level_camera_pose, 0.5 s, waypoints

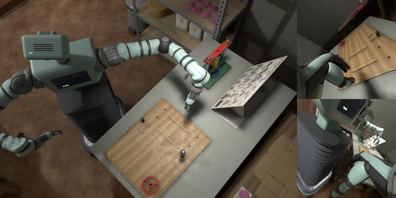R -607 1300 437, -8 96 26, 86 -7 51, 81, tips 13 -10 103, 18 89 104, 3 90 105. L 151 1289 601, 1 100 0, 44 0 90, 24, tips 12 -21 104, 17 -58 105, 4 -58 105. Base. Camera 1447, -5 89 45, 100 6 0
R348825359492596526586493551081t500500500i500500500m500500500 L538822400501600500544500590024t500500500i500500500m500500500 B500500500

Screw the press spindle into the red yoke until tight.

R348825359493596526586493551081 L535819388500600500544500590048t500512500i500488500m500488500
